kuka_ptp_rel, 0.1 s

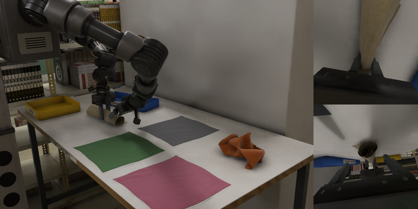R joints 55 45 -106 99 -11 12 36, 405 -111 60, 1 84 -55, -100 -4 -8, 101. L joints 71 -1 -118 90 -63 -19 95, 389 23 14, 0 0 -100, 100 8 0, 26. Torso joints 858. Base. Camera -282 -1322 514, 57 77 -29, 80 -60 -4

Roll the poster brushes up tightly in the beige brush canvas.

L: GRIP(16.5)
